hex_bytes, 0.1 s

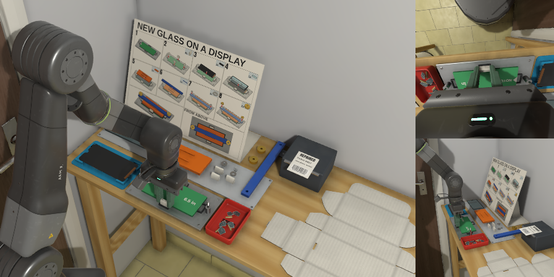R -88 1024 828, -1 100 0, -85 -1 52, 23. Camera 1051, 2 69 72, 100 -2 0

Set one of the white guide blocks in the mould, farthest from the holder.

8027FB8088008007FFA7C
